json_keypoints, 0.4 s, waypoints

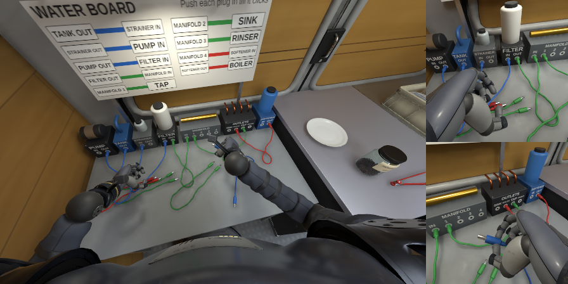R 469 -69 159, 34 43 -84, 78 -63 0, 2, tips 17 34 106, 20 58 107, 7 45 63, -10 43 56, -22 42 51. L 369 242 152, 18 -47 -87, -93 -36 0, 14, tips 17 -27 106, 17 -67 108, 7 -43 75, -10 -40 66, -22 -39 59. Base. Head -6 54. Camera 122 -7 703, 58 -6 -81, -10 -100 0
{"right": {"points": [427.9, -120.5, 259.6, 460.1, -62.5, 159.0, 477.4, -76.4, 159.0], "thumb": [17.4, 33.9, 105.9], "index": [20.0, 57.5, 107.2], "middle": [6.7, 44.7, 62.7], "ring": [-10.2, 43.1, 55.6], "little": [-21.7, 41.6, 51.0]}, "left": {"points": [347.7, 297.7, 256.3, 353.3, 235.8, 152.3, 384.7, 247.8, 152.3], "thumb": [17.2, -26.6, 106.5], "index": [17.4, -67.0, 107.5], "middle": [6.7, -43.4, 74.7], "ring": [-9.9, -40.0, 66.2], "little": [-21.6, -38.8, 59.3]}, "base": [0.0, 0.0, 0.000], "head": [-0.099, 0.948]}

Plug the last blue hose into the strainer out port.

{"right": {"points": [413.6, -112.2, 236.5, 448.0, -61.8, 132.8, 462.4, -75.6, 132.7], "thumb": [18.4, 39.9, 103.0], "index": [19.5, 50.5, 104.2], "middle": [6.7, 44.4, 63.3], "ring": [-10.6, 42.5, 55.9], "little": [-21.2, 41.5, 51.3]}, "left": {"points": [347.8, 297.4, 256.3, 353.3, 235.5, 152.3, 384.8, 247.5, 152.3], "thumb": [17.2, -26.7, 106.5], "index": [17.2, -66.2, 107.5], "middle": [6.7, -43.4, 74.8], "ring": [-9.9, -40.4, 66.1], "little": [-21.2, -38.8, 58.9]}, "base": [-0.1, 0.0, 0.000]}
